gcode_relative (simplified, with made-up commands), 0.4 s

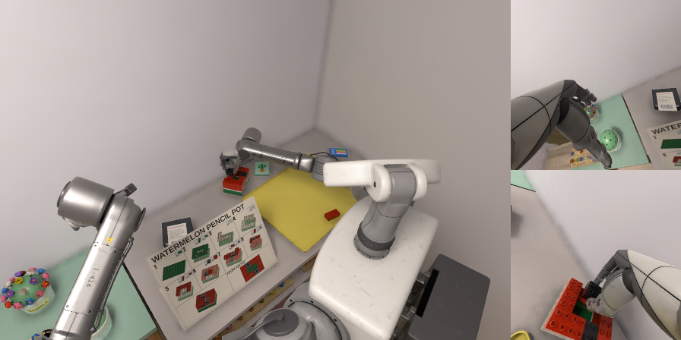R 788 -356 907, -1 0 -100, 96 29 -1, 14, tips 15 29 134, 17 70 136, 7 48 68, -11 47 60. L 607 297 1283, 0 0 -100, -100 0 0, 104, tips 9 10 133, 25 -112 135, 6 -113 135, -11 -113 131. Base. Camera 17 417 1913, 46 -57 -68, -79 -62 -1

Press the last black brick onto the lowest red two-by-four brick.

T1 G91 G1 X2.0 Y0.2 Z-6.1 A0.3 B0.2 C-0.4 S0.3
T2 G91 G1 X-0.4 Y-0.1 Z0.2
